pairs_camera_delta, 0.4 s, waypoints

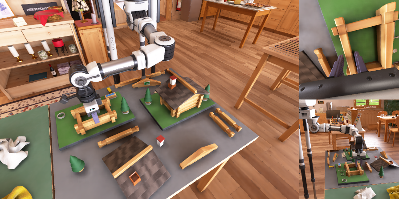R -244 83 657, 0 74 67, -49 -59 65, 30. Base. Camera 1372, 0 -74 -67

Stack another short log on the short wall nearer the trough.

position x=+46 y=-23 z=-33 rotation rx=-0.1 ry=-4.8 rz=-4.4 | base forward=+0 left=+0 turn_left=+0.0
